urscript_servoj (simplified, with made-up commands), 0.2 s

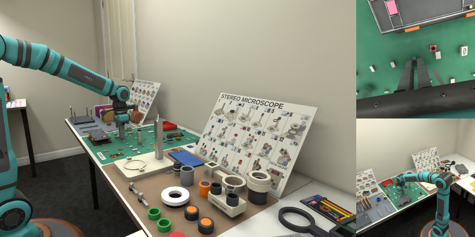R joints 28 -3 120 0 63 16, 531 -244 803, 0 0 -100, 68 73 0, 9. Base. Camera -507 -795 1182, 94 22 -24, 23 -97 0
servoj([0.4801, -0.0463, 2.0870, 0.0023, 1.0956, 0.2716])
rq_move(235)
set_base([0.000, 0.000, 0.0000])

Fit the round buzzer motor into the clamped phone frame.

servoj([0.4794, -0.0600, 2.0662, 0.0032, 1.1331, 0.2720])
rq_move(240)
set_base([0.000, 0.000, 0.0003])
